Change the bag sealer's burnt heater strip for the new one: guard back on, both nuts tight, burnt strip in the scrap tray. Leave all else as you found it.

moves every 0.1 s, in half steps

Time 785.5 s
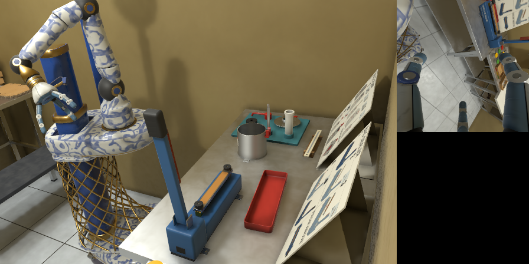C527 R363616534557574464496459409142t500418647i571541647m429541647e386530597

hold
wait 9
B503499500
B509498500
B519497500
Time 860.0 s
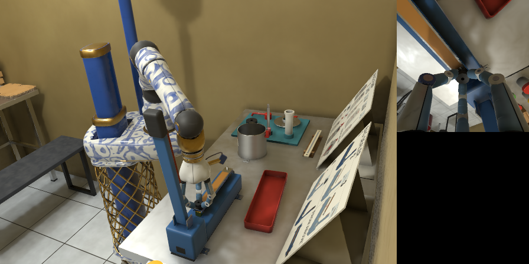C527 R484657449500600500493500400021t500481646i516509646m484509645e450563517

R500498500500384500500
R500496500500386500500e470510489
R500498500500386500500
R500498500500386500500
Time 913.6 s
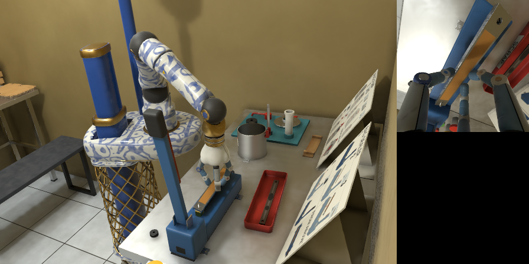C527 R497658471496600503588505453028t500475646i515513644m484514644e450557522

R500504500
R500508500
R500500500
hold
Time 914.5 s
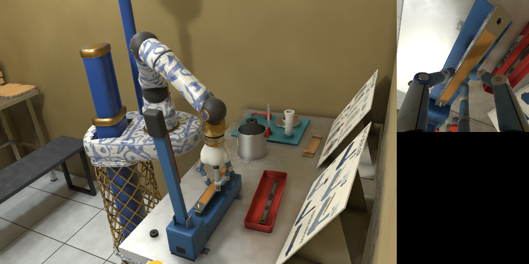C527 R497658471496600503588505453028t500475646i515513644m484514644e450557522

R500492500
R500484500
R500480500
R501478502
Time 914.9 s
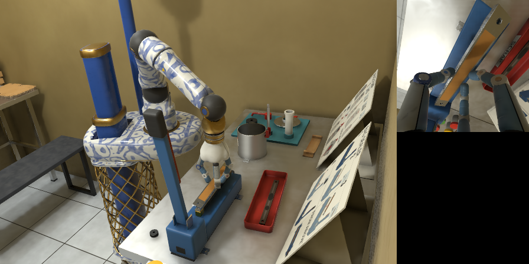C527 R497655471496600503588505453028t500475646i515513644m484514644e450556523

R506482498
R513490494
R518496490
R520498489
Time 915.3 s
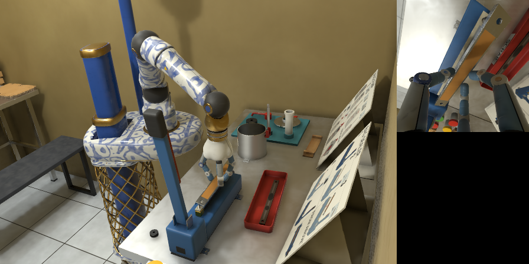C527 R499653470495600503588505453028t500475646i515513644m484514644e451556523

R518498490
R516500492
R513500494
hold
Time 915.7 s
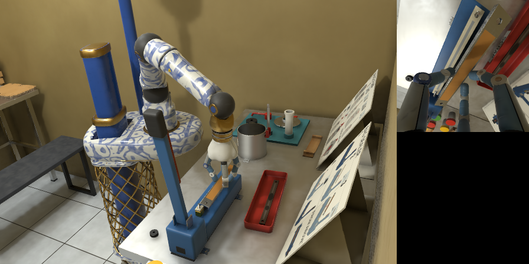C527 R503653469495600503588505453028t500475646i515513644m484514644e454558521

hold
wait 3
R497500500497500497500
R496502501
R494500502495500497500
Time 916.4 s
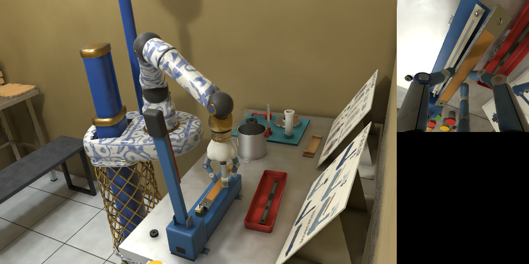C527 R502653468497600501588504453028t500475646i515513644m484514644e453557521

R494502502495500497500
R494500502496500495500
R494500499
R494502499497500497500
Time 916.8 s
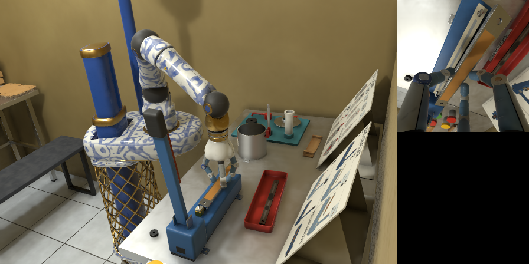C527 R501653469499600499588500453028t500475646i515513644m484514644e451556523

R496502501496500495500
R494500502496500495500
R494500502496500495500
R494502499
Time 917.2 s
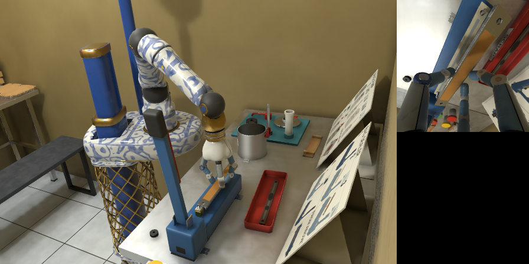C527 R500654469502600496588496453028t500475646i515513644m484514644e449554524

R496502501497500497500
R496502501496500495500
R494500502496500495500
R493500501496500495500
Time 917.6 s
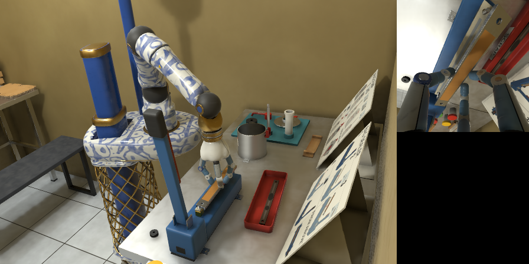C527 R499654469505600494588492453028t500475646i515513644m484514644e448553525

R494500499
R494502502497500497500
R496502501496500495500
R494502502496500495500
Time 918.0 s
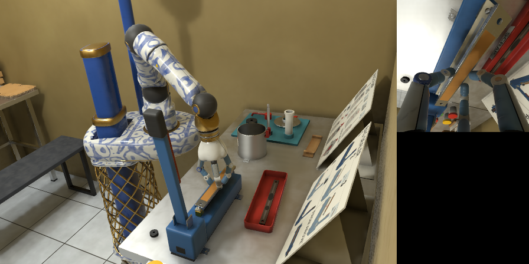C527 R498655469508599491588489453028t500475646i515513644m484514644e446551527

R493502501496500495500
R494502499
R496502501496498498500t500508497i497493498m503496499
R496502501495498497500
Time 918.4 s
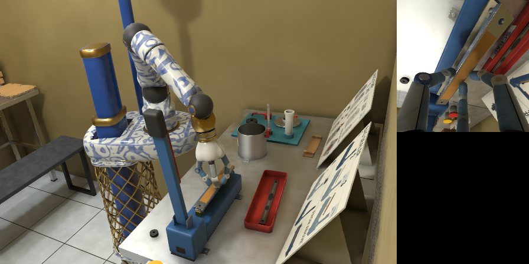C527 R497655469510599489588486454025t500476646i515515645m485509643e445550528

R494502499496500495500
R494504499496500495500
R497506500
R498508501
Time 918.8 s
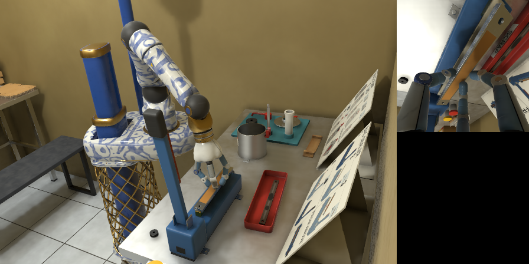C527 R496656469513598486587482454024t500477645i515515645m487508643e443549529

R498512501
R500498500t500505499i498493497m498500501
Rt500503500i499493498m496500502
hold
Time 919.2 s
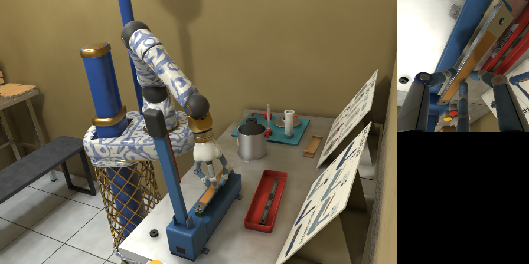C527 R496656469513598486587482454024t500477646i516515645m486509643e443549529

Rt500505498i498493498m498500501
Rt500508497i496492497m501499500
hold
R501496502
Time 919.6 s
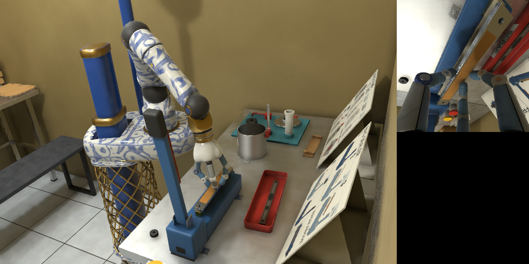C527 R496656469513598486587482454024t500477646i516515645m486509643e443549529

R501488502
R504486499
R512488495
R518494493
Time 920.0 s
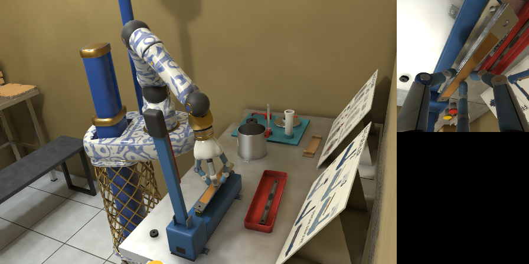C527 R497654469513598486587482454023t500478646i515515645m487508643e444549530

R521498491
R521500491
R518500490
R515500493
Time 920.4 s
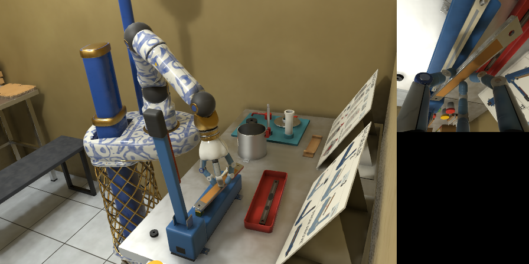C527 R501654467513598486587482454023t500477646i511517644m487508643e446551528

hold
hold
R500498500
hold
hold
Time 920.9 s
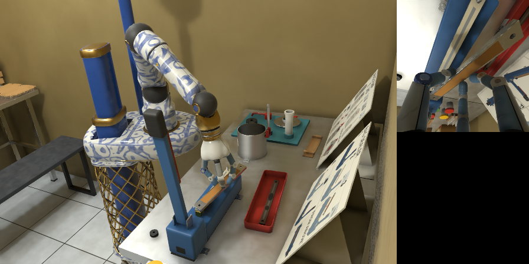C527 R502654467513598486587482454023t500476646i510517644m487508643e446551527

hold
R498500501499496498500
R497500505
R494500508499492498500
R494500508499490498500
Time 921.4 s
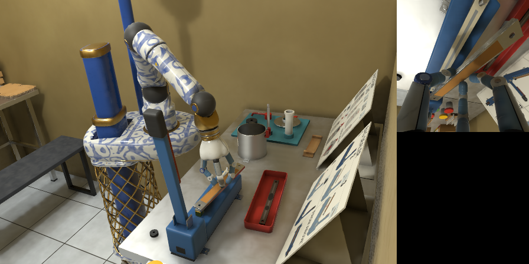C527 R501654467514598486588481456023t500476646i511517644m487508643e445550528

R492500509499488498500
R490500510499488498500
R489500512500486497500
R489498512499486496500
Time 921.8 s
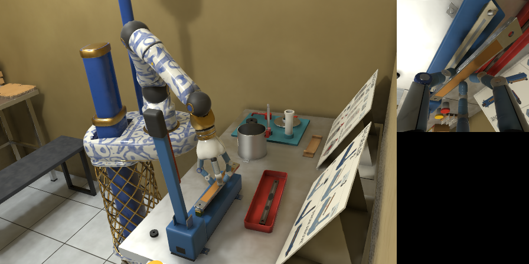C527 R500654469516598486591480463023t500476646i511517644m487508643e442549529

R489500512497486497500
R489500512499486498500
R490500510499486498500
R490498510499488498500
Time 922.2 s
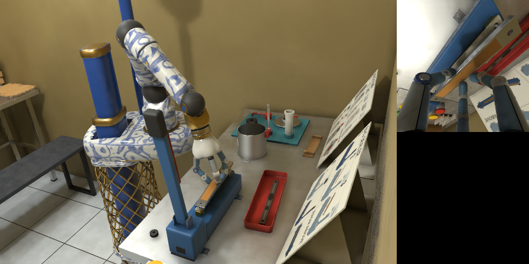C527 R497654472520597486594477473023t500476646i511517644m487508643e439548531

R492500509500492497500
R495500507502494499500
hold
R500500500500498500500
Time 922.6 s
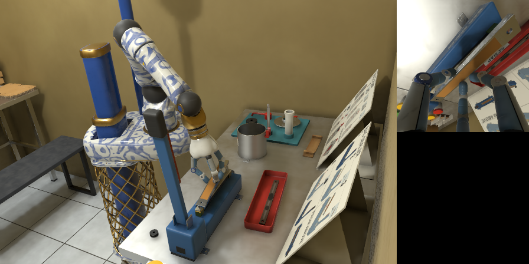C527 R496654473521597487595476477023t500477646i512516644m487508643e437548531

hold
hold
hold
R501498502500502500500
R501498502500504500500
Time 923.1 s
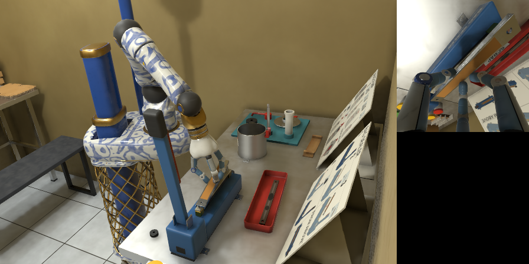C527 R496654473521597487594476476023t500477646i512516644m487508643e437548531

R502500499499506498500
R502502499497508500500
R500502500497508500500
R501500502498508501500
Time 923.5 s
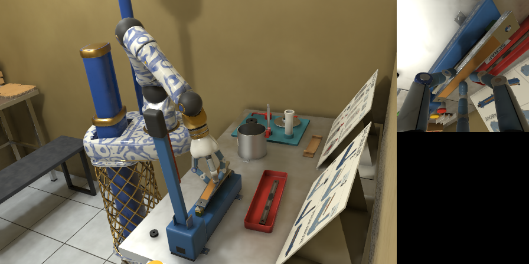C527 R496654473521597484593476471023t500477646i513516645m487508643e438547532

R502498499500508500500
R502500499499506498500
hold
hold
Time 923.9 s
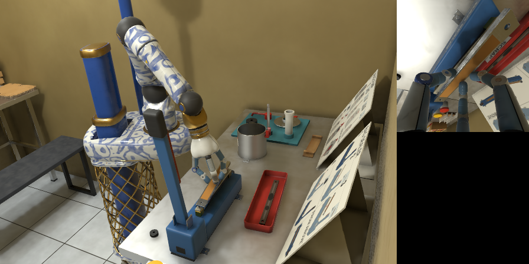C527 R496654473520596483591475468023t500477646i514516645m487508643e439546533

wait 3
R500500500500502500500
R500500500497506500500
R500500500497508500500
R501500502497508500500
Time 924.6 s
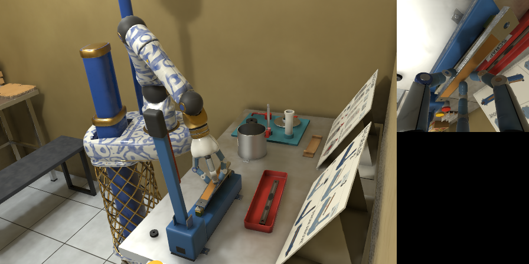C527 R496654473520596481590475465023t500478646i515516645m487508643e440546534

R498500501496508498500
R498500501496508498500
R498500501497506500500
R500502500497506500500
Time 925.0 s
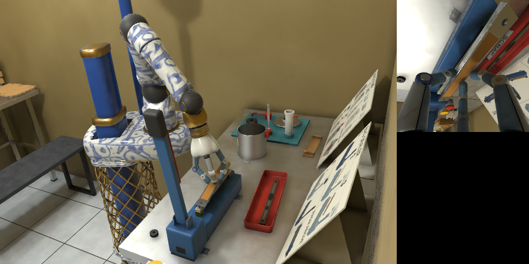C527 R496655473519596478588473461023t500478646i516515646m487508643e442544536

Rt500506498i494491497m500499500
hold
hold
hold
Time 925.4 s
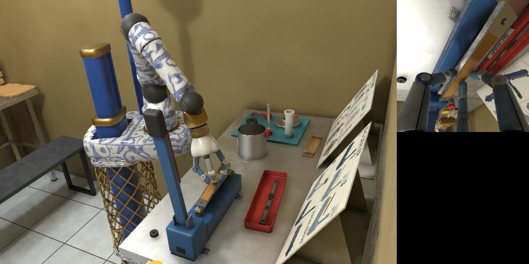C527 R496655473519595477587473459023t500478646i516515646m487507643e442544536

hold
R502498499
hold
R502500499
R503500497
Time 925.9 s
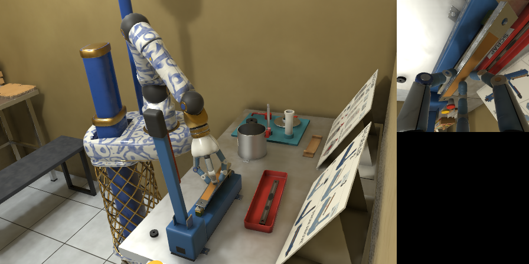C527 R496655473519595477587473459023t500478646i515515646m487507643e442544536

hold
hold
hold
R501502502
R501502502497500500500
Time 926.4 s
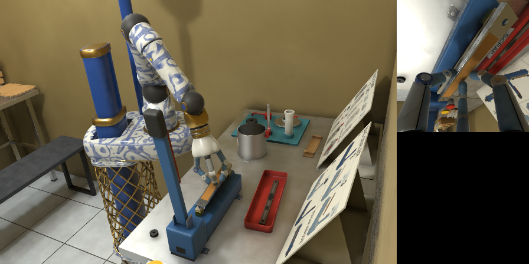C527 R496655473519595477587473459023t500478646i515515646m487507643e443544536

R500502500496500501500
R500502500
R500504500497500503500
hold
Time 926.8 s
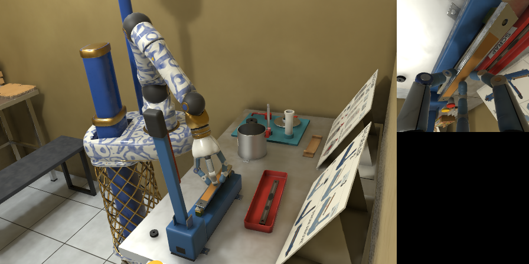C527 R496656473518595474587473460023t500478646i515515646m487507643e444544536

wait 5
R498500501
hold
R497500503
R495500504
